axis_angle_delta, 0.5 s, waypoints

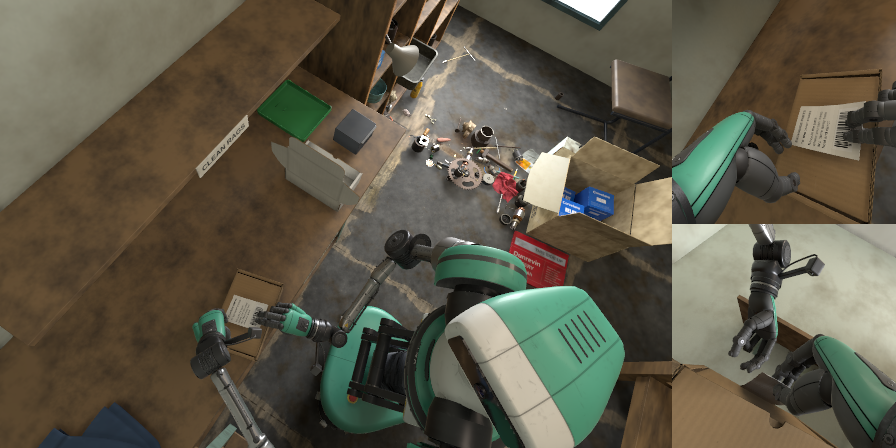R 502 6 910, 94 2 -35, 35 0 94, 0, tips 15 39 123, 24 51 125, 6 51 125, -10 42 57, -22 41 52. L 583 64 921, -13 6 -99, -67 73 13, 34, tips 15 -22 124, 23 -71 125, 6 -71 126, -10 -40 66, -21 -39 60. Base. Camera 392 107 1965, -1 -39 -92, -95 -28 13

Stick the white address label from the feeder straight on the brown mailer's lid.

right position: -0.5 0.0 -1.2; rotation: -0.02 -1.00 0.00 2.0; gripper: 0.0; thumb: -0.1 0.5 -0.2; index: -0.1 -0.2 -0.1; middle: 0.0 -0.2 -0.1; ring: 0.0 0.0 0.0; little: 0.0 0.0 0.0
left position: 0.1 -4.3 -3.5; rotation: -0.97 -0.22 -0.07 0.3; gripper: 3.4; thumb: 0.0 0.0 0.0; index: 0.0 0.0 0.0; middle: 0.0 0.0 0.0; little: 0.1 0.0 -0.1
base: 0.0 0.0 0.0
